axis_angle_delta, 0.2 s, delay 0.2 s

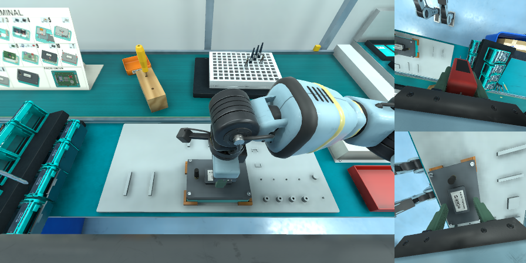R 376 -55 97, 0 0 -100, 100 -1 0, 60. L 310 322 360, -1 -1 -100, 0 100 -1, 42. Base. Head 0 54. Camera 199 0 516, 58 0 -81, 0 -100 0

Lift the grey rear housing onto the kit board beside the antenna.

right position: 0.1 0.1 -2.1; rotation: 0.59 0.12 0.80 0.5
left position: 0.0 0.0 0.1; gripper: 3.2
base: 0.0 0.0 0.0
